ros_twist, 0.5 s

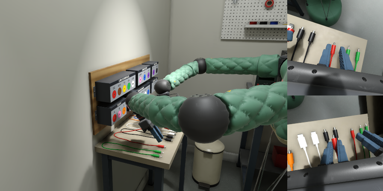R 668 155 846, -27 48 -84, 0 87 50, 12. L 668 267 832, -58 -6 -81, -9 100 -1, 22. Base. Camera 424 1116 1321, 34 -89 -30, -93 -36 1

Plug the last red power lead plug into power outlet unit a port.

right_twist: {linear: {x: 0.000, y: 0.000, z: 0.000}, angular: {x: 0.00, y: 0.00, z: 0.00}}
right_gripper: {position: 0.000}
left_twist: {linear: {x: 0.000, y: -0.001, z: -0.054}, angular: {x: 0.01, y: 0.00, z: 0.00}}
left_gripper: {position: 0.022}
cmd_vel: {linear: {x: 0.000, y: 0.000}, angular: {z: 0.000}}
